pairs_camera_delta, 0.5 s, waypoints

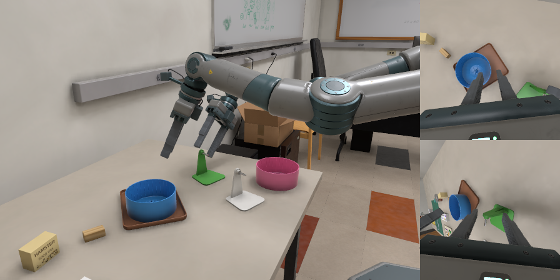R -20 32 1106, -45 86 -23, 54 47 70, 66. L -123 30 913, -40 85 34, 11 -33 94, 36. Camera 487, -1 -94 -33

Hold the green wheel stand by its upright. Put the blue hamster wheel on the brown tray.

R: position x=+38 y=-93 z=+13 rotation rx=-0.5 ry=+0.1 rz=+0.0 | L: position x=+2 y=-13 z=-4 rotation rx=-0.1 ry=+0.1 rz=-0.4
